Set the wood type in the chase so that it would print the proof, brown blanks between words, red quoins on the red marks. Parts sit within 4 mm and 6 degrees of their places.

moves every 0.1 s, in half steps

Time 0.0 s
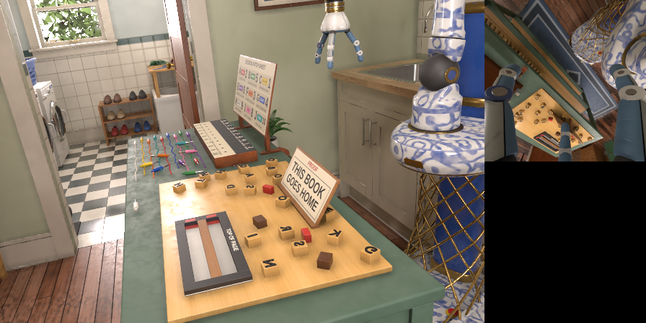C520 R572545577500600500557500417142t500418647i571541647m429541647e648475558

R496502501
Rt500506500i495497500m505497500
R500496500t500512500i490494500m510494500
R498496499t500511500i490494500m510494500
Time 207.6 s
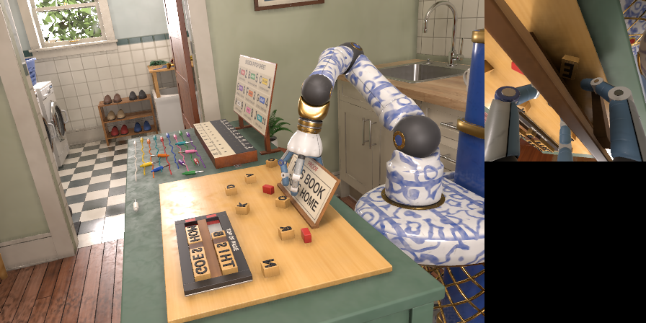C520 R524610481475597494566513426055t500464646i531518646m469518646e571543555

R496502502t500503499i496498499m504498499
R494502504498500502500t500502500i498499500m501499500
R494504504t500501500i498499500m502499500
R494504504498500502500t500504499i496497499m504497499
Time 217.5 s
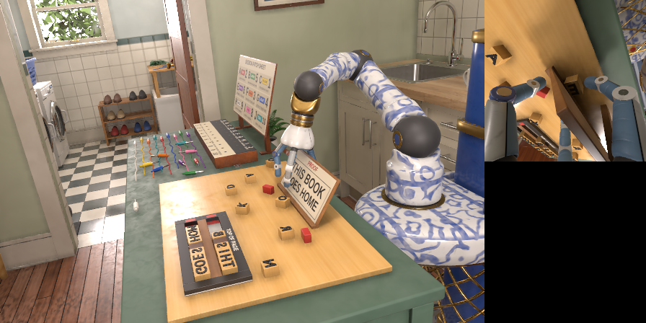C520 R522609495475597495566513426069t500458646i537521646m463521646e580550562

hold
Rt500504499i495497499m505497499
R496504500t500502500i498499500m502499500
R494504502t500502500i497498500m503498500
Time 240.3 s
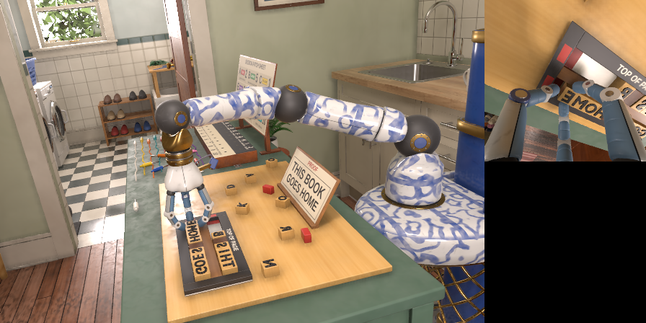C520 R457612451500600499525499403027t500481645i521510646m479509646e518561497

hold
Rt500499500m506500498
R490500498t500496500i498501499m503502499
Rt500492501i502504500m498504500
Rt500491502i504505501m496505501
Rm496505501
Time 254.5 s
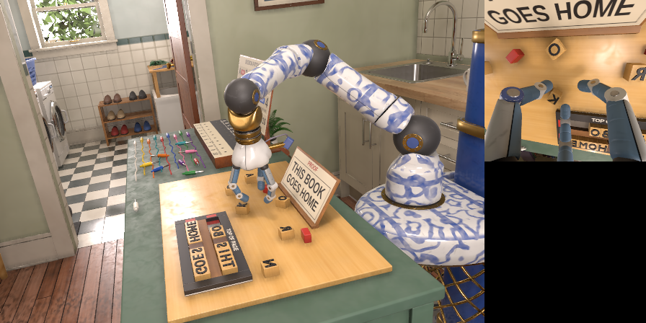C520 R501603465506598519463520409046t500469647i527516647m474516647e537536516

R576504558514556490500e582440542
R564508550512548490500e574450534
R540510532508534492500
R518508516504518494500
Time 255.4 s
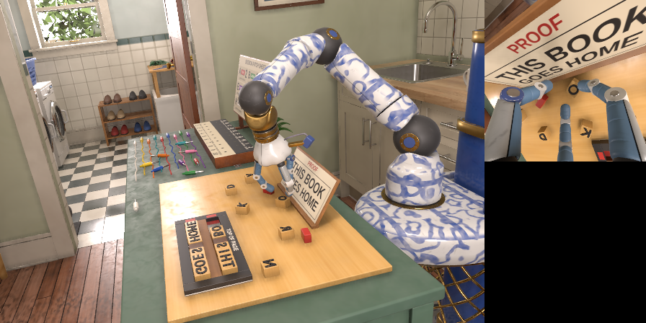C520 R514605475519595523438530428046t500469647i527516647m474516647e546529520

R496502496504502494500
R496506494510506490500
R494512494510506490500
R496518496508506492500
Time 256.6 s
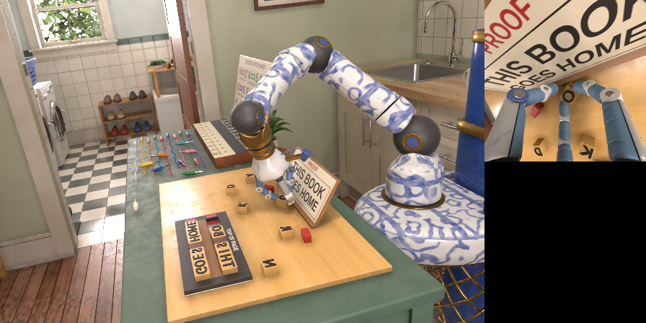C520 R515612474528591529437541433029t500479645i521510646m479510646e539534516

Rm509497497
hold
hold
hold
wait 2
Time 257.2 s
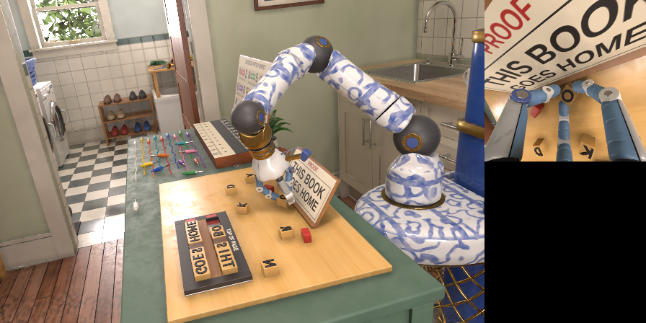C520 R515612474528591529437541433026t500482645i521509646m480509646e539534516

R496490498
R494476496500498500500e540466512
R482464490500490502500e536468506
R466458482500478504500e528470494
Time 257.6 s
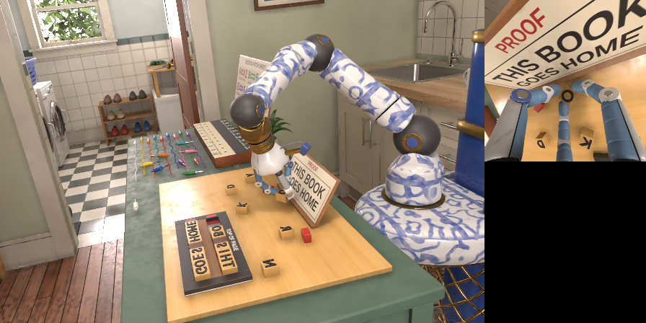C520 R514607473527592530439540432026t500482645i521509646m480508646e540533515

R438464466502460506500e508480476
R412476450502444508500e494490458
R396490438502436510500e496486446
R390498436500432512500e496490450
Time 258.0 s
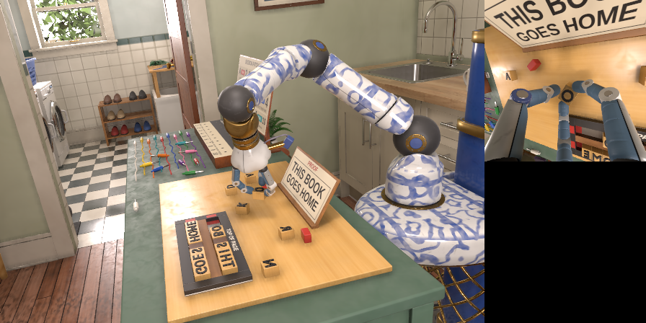C520 R497601464509592538467539414026t500482645i521509646m480508646e534536503

R388504436498430512500e494498464
R392508440498432512500e496502478
R412516450498444510500
R438526464496460508500
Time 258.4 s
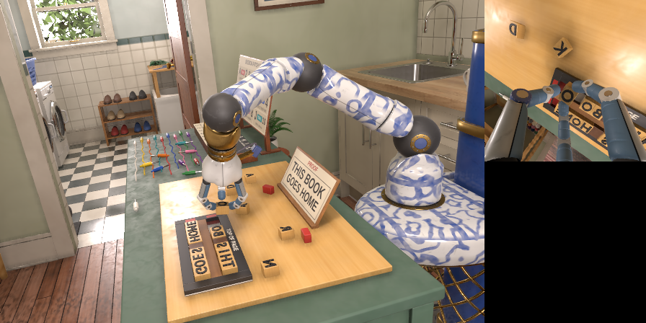C520 R475603452485592536508538408026t500482645i521509646m480508646e527542493

R462528480496478506500
R482522492498490504500
R492514496
hold
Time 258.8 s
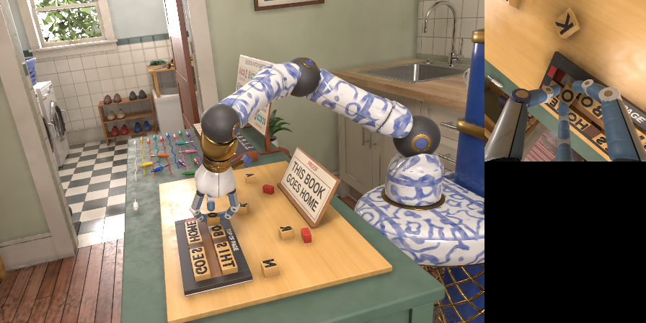C520 R471607450479592533517537409026t500482645i521509646m480508646e526544493

hold
hold
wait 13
R498506494500502500500t500499500i493499498m507499498
R500508492502504500500t500500499i492499498m508499498
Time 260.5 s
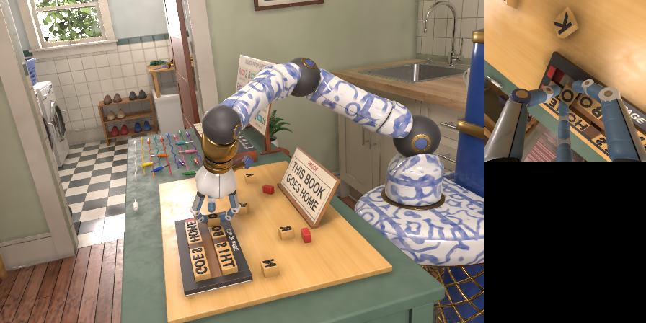C520 R471608449479592534515537409026t500482645i521509646m479508646e526544493

R502510494i491499497m508498497
R500508496t500501500m509498497
R498506496
R498506494498500498500
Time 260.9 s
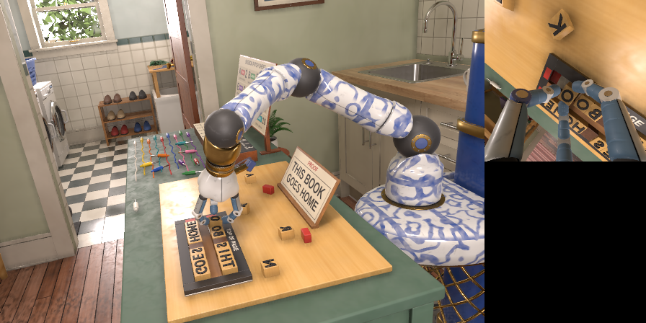C520 R472609449479592535515538409025t500483645i521509646m479508646e526545492

R496506494500500494500
R492506496502500490500m509499497
R490508494502500486500
R490508494502500484500
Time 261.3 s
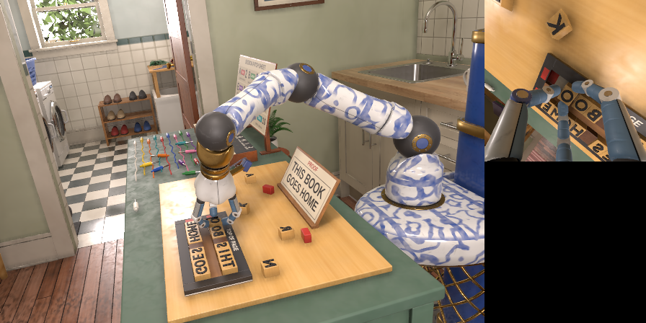C520 R472610448487592536518538409025t500483645i521509646m479507646e524547489

R490506494502500486500
R492504494502500490500
hold
hold
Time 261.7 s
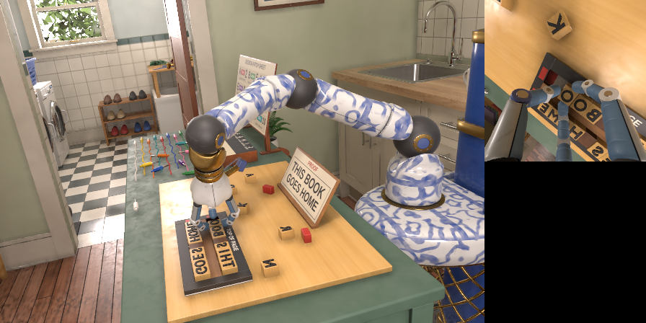C520 R472611448492593537520538410025t500483645i521509646m479507646e523550486

R494502498
hold
Rm509499497
R494500498t500497500i495500498m506501498
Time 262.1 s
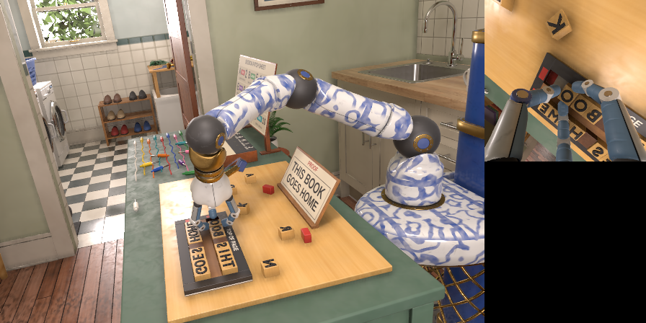C520 R472611448492593537520538410025t500483645i521509646m479508646e523550486

R496498498t500492502i500503500m500504500
Rt500489502i504505500m496506500
Ri505505500m496506500
Ri505504500m497506500
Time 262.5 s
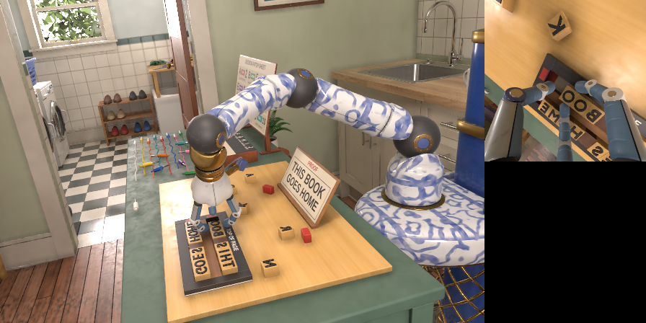C520 R472610448492593537520538410039t500472647i524513646m475513647e523550486

Rt500498500i502502500m498503500
Rm500501500
R494492496
R496480500498502500500
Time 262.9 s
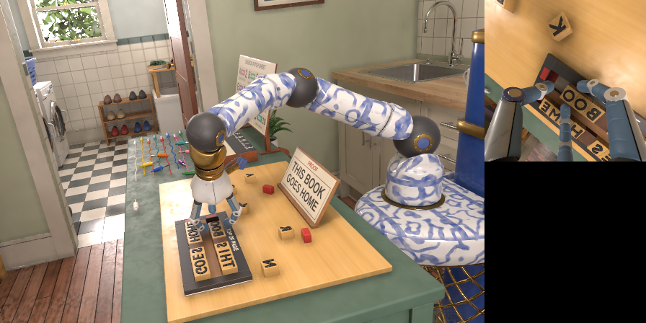C520 R472609448492593537520538410042t500471647i526515646m475515646e523550486

R502472510494510498500e524456542
R512470528488520498500t500498500i501501500m498501500e528452566
R530480556478536498500
R546494578470550498500
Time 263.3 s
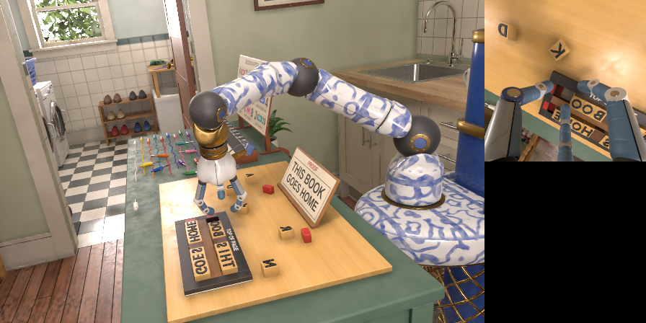C520 R478604457499597526501526403045t500470647i526516646m474516647e526545497

R552504584466556500500
R550510576468552504500e596444642
R534510552478536502500
R516510526486520500500
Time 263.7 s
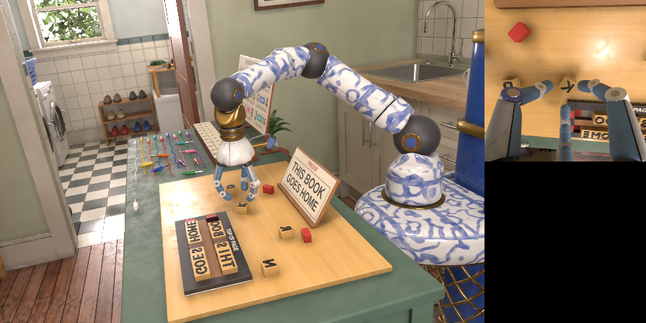C520 R488605470502600507469507405046t500469647i527516646m473516647e538538521

R502508508
hold
hold
hold
hold
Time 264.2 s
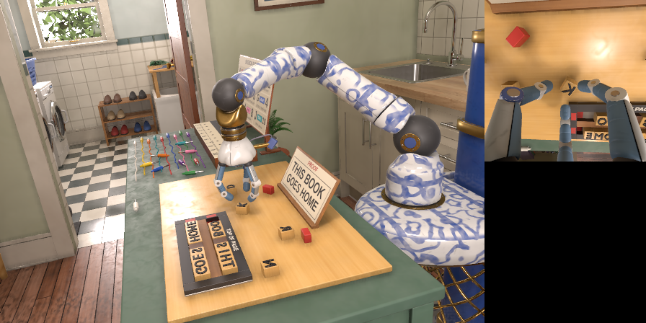C520 R489606471502600505467506406046t500469647i527516646m473516647e539538523

R496510504500502500500
R496518510
R496526508498502500500
R494530504t500503500i498499500m502499500
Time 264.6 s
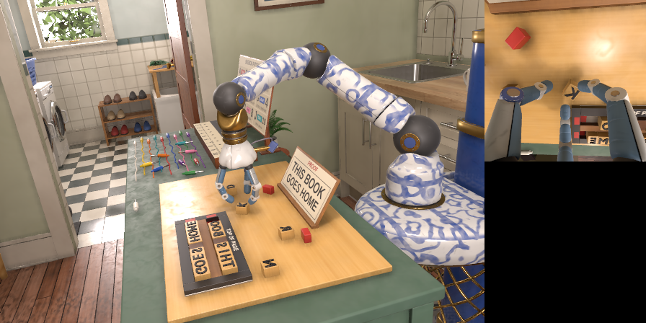C520 R489609473502600505466505406046t500469647i527516646m473516647e539539524

R494524500t500508500i493496500m507496500
R494514498t500512500i490494500m510494500
Rt500510500i491494500m510494500
Rt500502499i497498499m503498499
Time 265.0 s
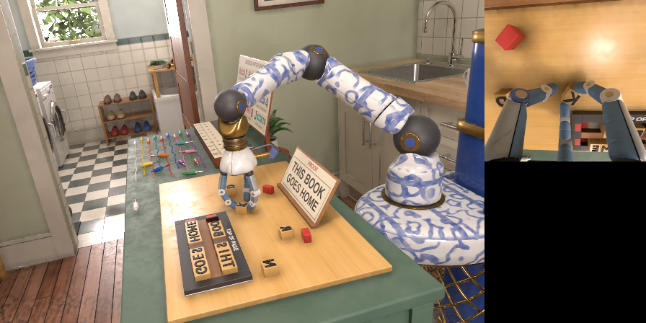C520 R489613473502600505466505406029t500480647i521511647m479511647e539540525

Rt500500498i495498497m506498497
R496502500t500500498
hold
hold
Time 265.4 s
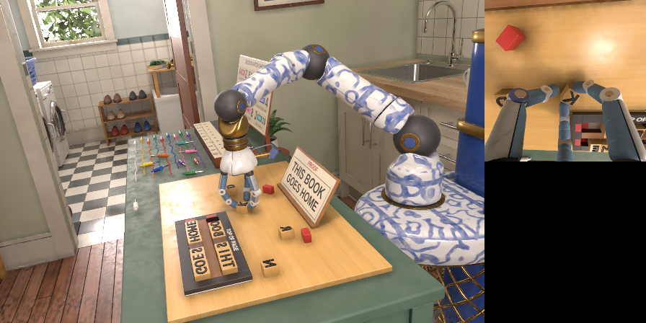C520 R489613473502600505466505406028t500481645i521510646m479510646e539540525

hold
Rm505499498
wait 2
R494490498
R492476496500498502500
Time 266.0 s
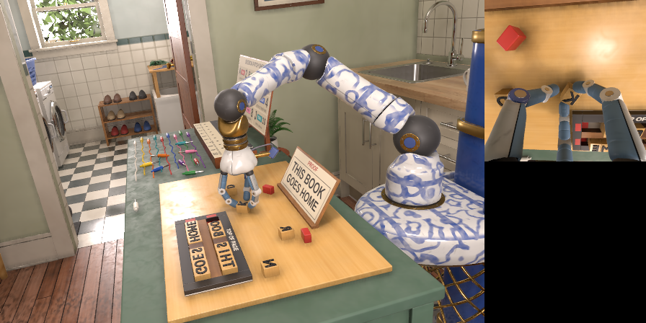C520 R489612473502600505466505406028t500481645i521510646m479510646e539540525

R480464488500488504500
R464458474498474506500e520478500
R440468454498452512500e500494492
R420482442496436516500e488506486
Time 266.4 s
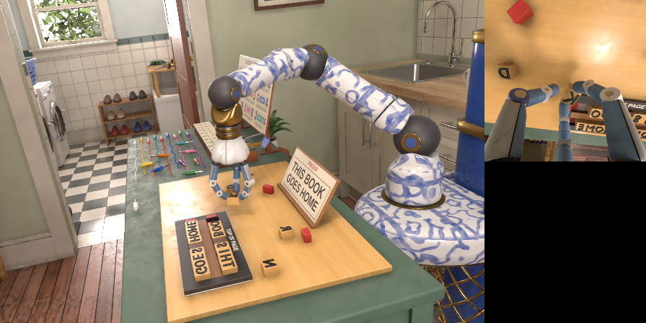C520 R482604467496600504486504401028t500481645i521510646m479510646e536540521

R422502442496438516500e488510492
R438518456494452512500
R462522474496472508500
R482520490
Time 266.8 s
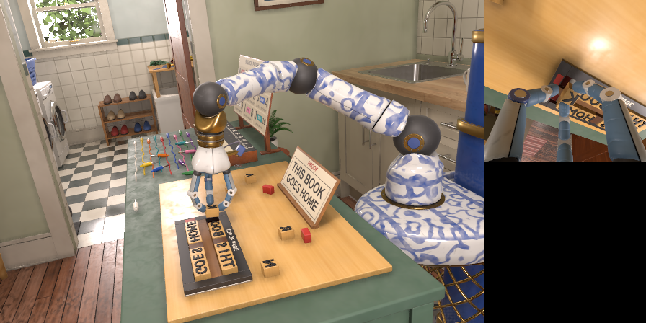C520 R470606458487599498522501402028t500481645i521510646m479510646e529547515

R492512496
R494506498
hold
hold
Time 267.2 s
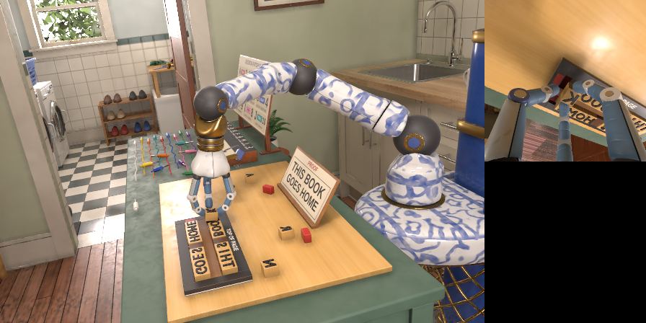C520 R469607458486599498522501402028t500481645i521510646m479510646e529548515

hold
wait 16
R496508496494498498500t500499501i496500499m504500499
R496514494490498496500t500499500i495499498m505500498
R498514496m505499498
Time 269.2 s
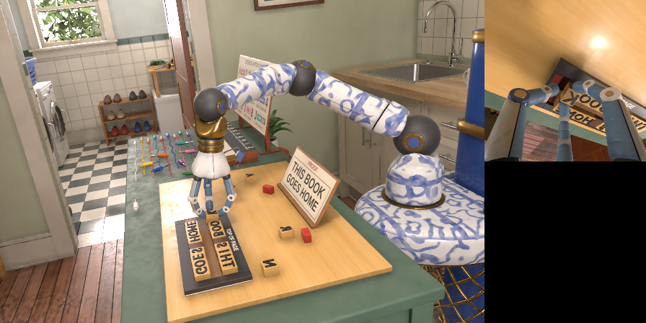C520 R470609457488599495523498403028t500480645i521510646m479510646e529549517

R498510498t500501500
R498506498t500501500
R498504498
R496506496500500496500
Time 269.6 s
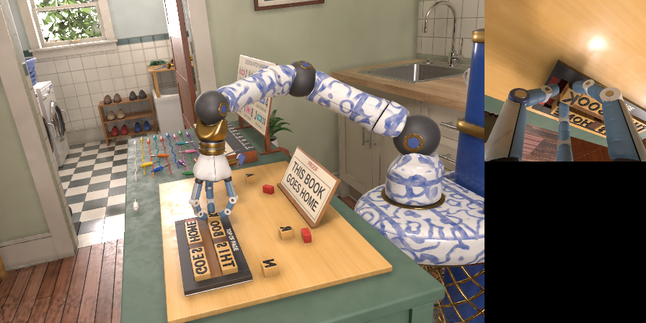C520 R470610457488599494523497403028t500481645i521510646m479510646e529549517

R492506494500500490500
R488508494502500486500
R490508494504500484500
R490506494504500488500
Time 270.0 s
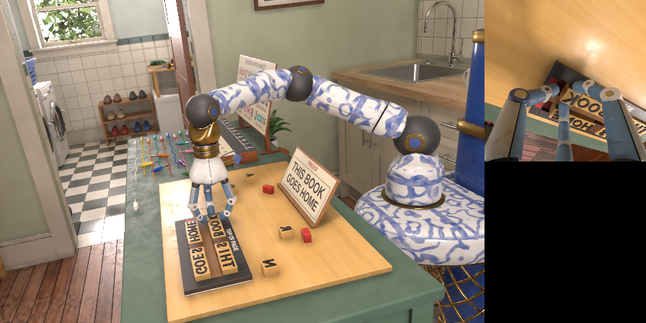C520 R470612456497600496522497403028t500481645i521510646m479509646e525552512

R490504496502500492500
R492502498500500496500
hold
R494502498
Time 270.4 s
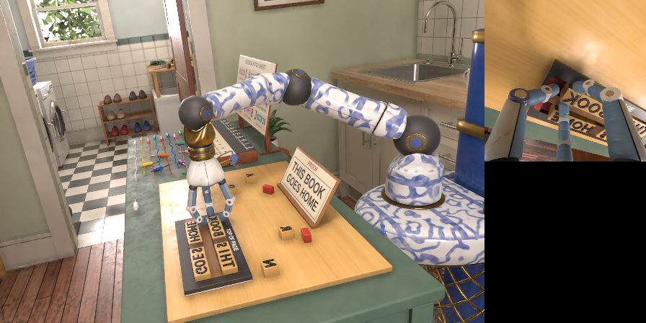C520 R470612455501600497522497403028t500481645i521510646m479509646e524553510

hold
hold
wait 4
Rt500497500i497501499m503501499
R494500498t500493501i501503500m499504500
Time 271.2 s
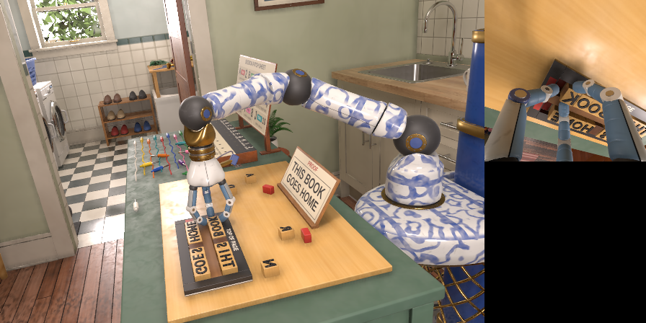C520 R470612455501600497522497403028t500480645i522510646m479509646e524553510

Rt500491502i503505501m496505501
Ri503504501m496505501
R492500500t500495501i503503501
Rt500496501m498501500
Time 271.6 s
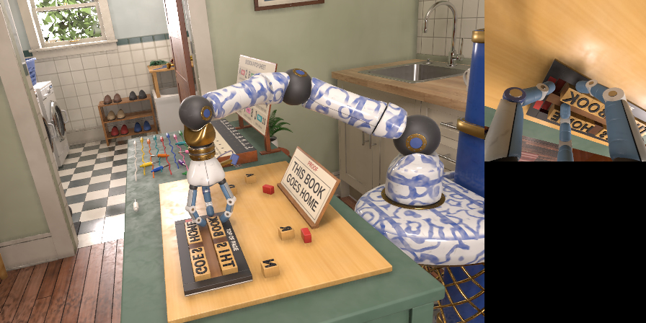C520 R470612455501600497522497403040t500472646i525514647m475515646e524553510

Ri501500500m499500500
R494502498t500498501
hold
hold
R494492498t500498500
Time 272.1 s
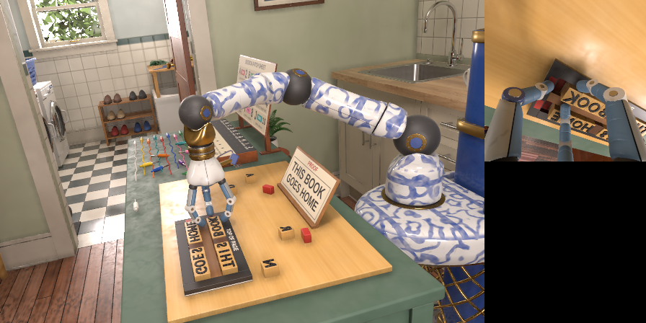C520 R470611455501600497522497403042t500470647i525514647m475514646e524553510

R496480498500502498500
R510472494500514498500t500500499e530458526
R528470486500532500500t500499500i501501500m498501500e540446532
R558476474502560500500t500499500e556424532
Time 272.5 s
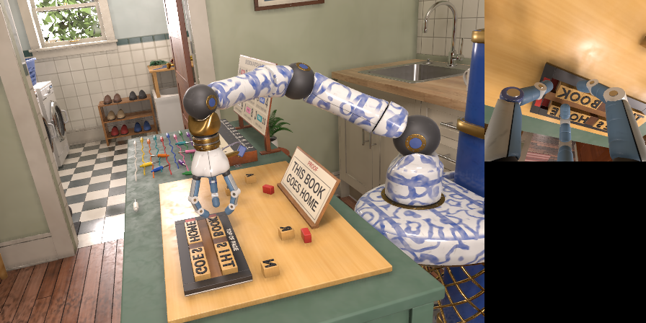C520 R475605454500600497505497400044t500469647i526515647m474515646e526549510

R588488462504584500500t500499500e568410526
R610496452504596498500i501501500e576402514
R618500448504602496500t500501500e582400498
R618502446504604494500e586402482
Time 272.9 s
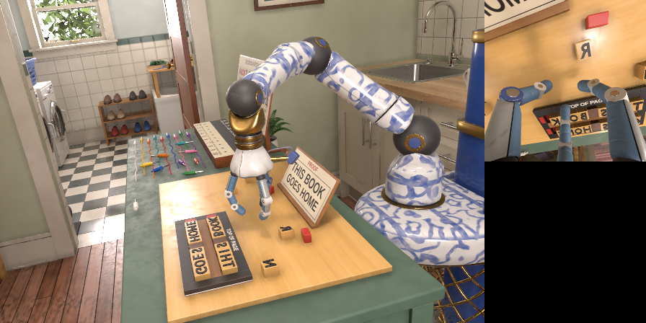C520 R500604443500600501436501423046t500469647i527516647m473515646e536534509

R614502444502602494500e590408474
R602504446500596494500e588418472
R584506454500586492500
R554508468498558494500
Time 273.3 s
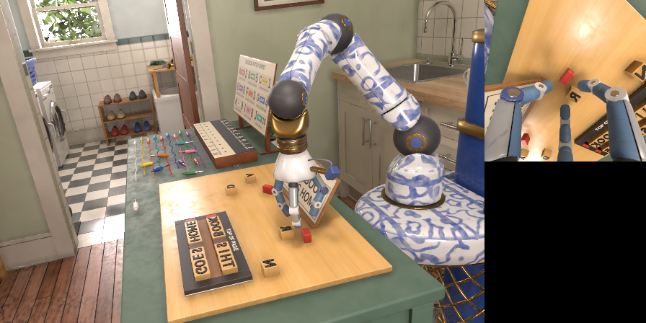C520 R521605434505600502402505480046t500469647i527516647m473515646e548521500

R524508480498530496500
R506506490498512498500
hold
hold
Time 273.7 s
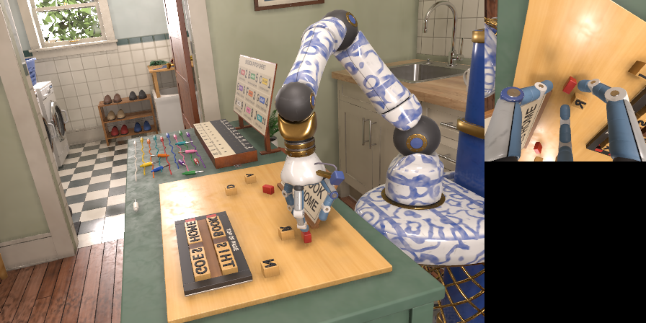C520 R523606432505600501401505488046t500469647i527516647m473515646e550519498

R494500496498500498500
hold
hold
R500508496500502502500
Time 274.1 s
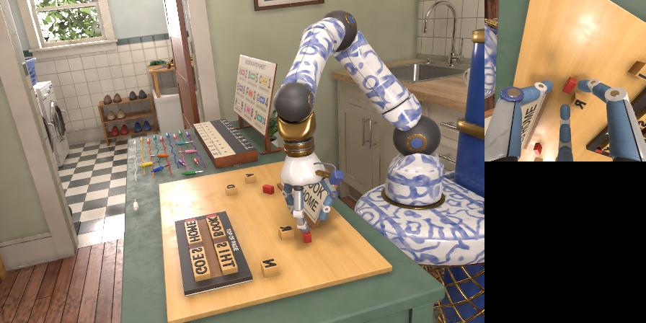C520 R523606432506600500401506489046t500469647i527516647m473515646e550519498

R506516494
R506526492498502500500
R500530494498502500500t500503500i497498500m502499500
R496524496t500508500i493496500m507496500
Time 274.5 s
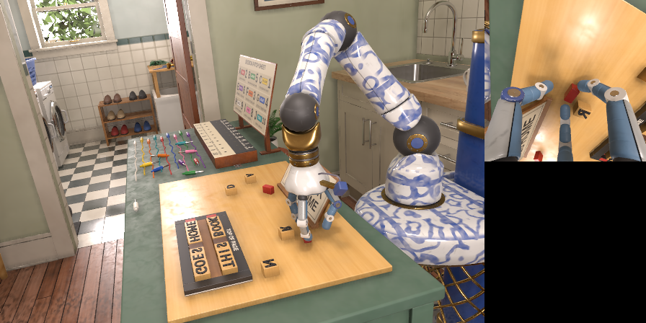C520 R525612432505600501401505490043t500471647i526515647m474515646e549520497

R496514496t500512500i489494500m510494500
Rt500508500m510494500
Rt500502499i496498498m503498499
Rt500501498i494497496m506498497
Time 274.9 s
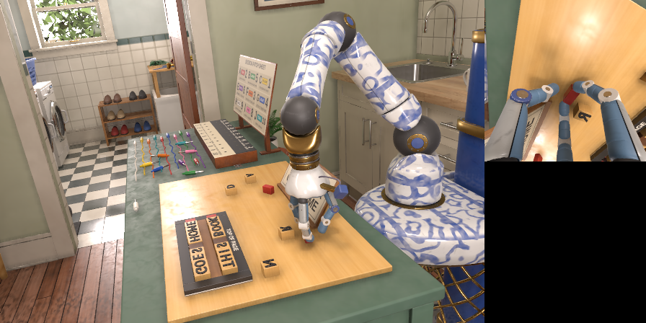C520 R525613432505600500401505490029t500480646i521511647m478510647e549520497

Rm506499496
Rm506499497
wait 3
R496500496
hold
hold
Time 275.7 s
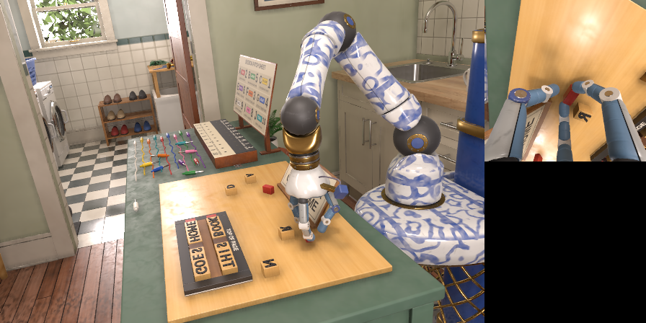C520 R525613432505600500401505490027t500481645i521509646m478510646e549520497

hold
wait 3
R496488496e540474514
R494476498500498500500
R480464504500486500500
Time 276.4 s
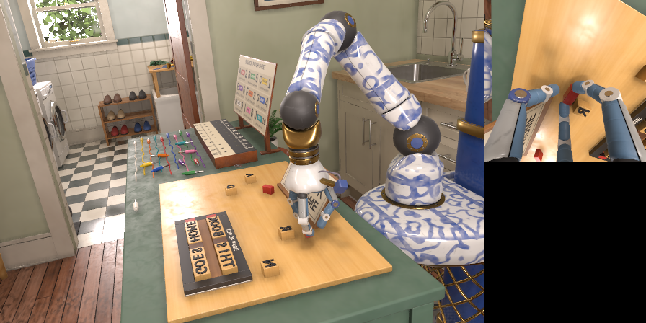C520 R525609432505600501401505488027t500481645i521509646m478510646e549520498

R460458512502472500500
R426464526504446502500
R392476540504424504500e486518540
R370488550504412506500e476532544
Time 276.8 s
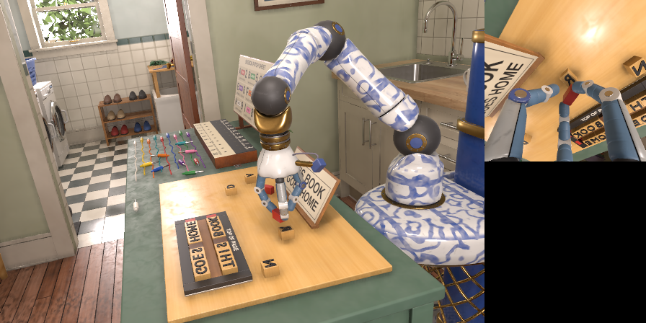C520 R507602439502600505416504446027t500481645i521509646m478510646e544525502

R358496554504408508500e476534542
R354500552504406508500e478534540
R354502552502406510500e480536538
R354504552500406510500e484538538
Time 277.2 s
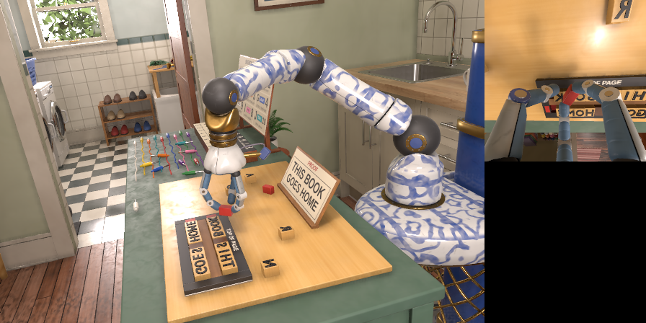C520 R477602452493600504471502404027t500481645i521509646m478510646e532539507

R360506548498410510500e486536532
R386516536498426510500e492526530
R420526522498448510500e500514530
R454524510498470506500
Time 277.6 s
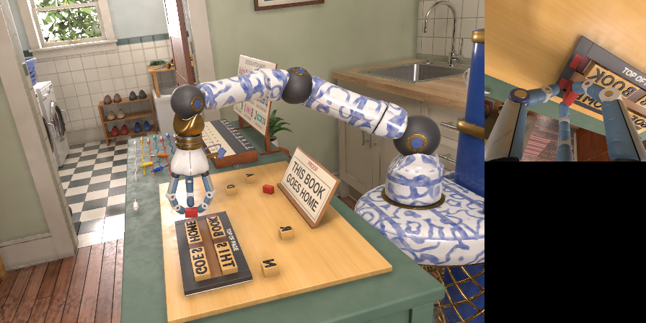C520 R457606459487599498520500402027t500481645i521509646m478510646e524552507

R478520502500488504500
hold
R492504498
hold
hold
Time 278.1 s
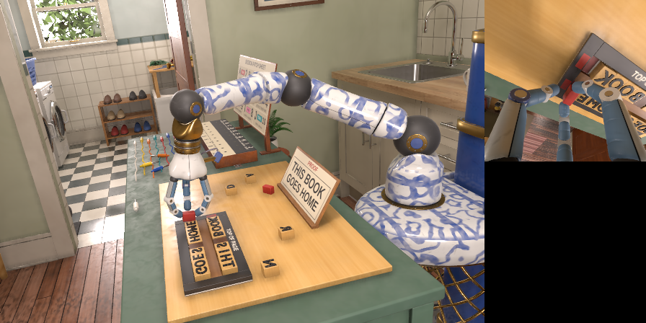C520 R456608459486599498522501403027t500481645i521509646m478510646e523553508

hold
hold
hold
R492502500
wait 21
R496502494t500499500i495500498m505500498
